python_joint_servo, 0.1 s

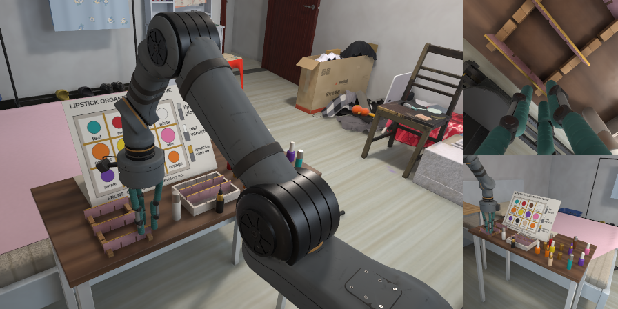R joints -6 2 47 96 -11 43 83, 616 46 805, 0 0 -100, 100 0 0, 24. Torso joints 718. Base. Camera -8 297 1375, 68 -55 -48, -60 -80 6
arm.servo_j([-0.110, 0.037, 0.821, 1.675, -0.198, 0.755, 1.453])
arm.gripper.move(0.024)
torso.move(0.718)
base.move(0.000, 0.000, 0.000)

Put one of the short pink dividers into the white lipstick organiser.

arm.servo_j([-0.112, 0.039, 0.841, 1.674, -0.191, 0.733, 1.459])
arm.gripper.move(0.000)
